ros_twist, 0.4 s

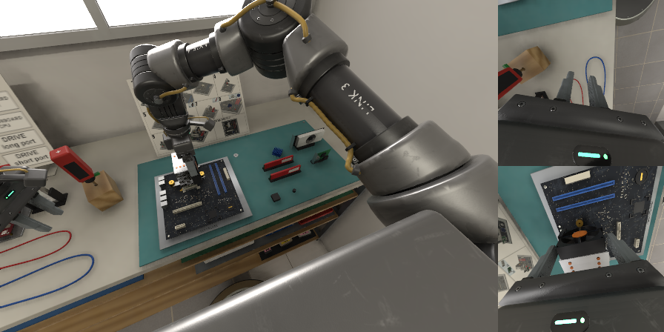R 545 17 135, 0 0 -100, -100 -3 0, 93. L 429 331 188, 0 0 -100, -93 37 0, 27. Base. Head -20 51. Camera 122 -26 571, 59 -22 -77, -35 -94 0

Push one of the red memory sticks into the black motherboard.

right_twist: {linear: {x: -0.001, y: -0.002, z: 0.035}, angular: {x: 0.00, y: 0.00, z: 0.00}}
right_gripper: {position: 0.100}
left_twist: {linear: {x: 0.000, y: 0.000, z: 0.000}, angular: {x: 0.00, y: 0.00, z: 0.00}}
left_gripper: {position: 0.027}
cmd_vel: {linear: {x: 0.000, y: 0.000}, angular: {z: 0.000}}
head: {pan: 0.00, tilt: 0.00}
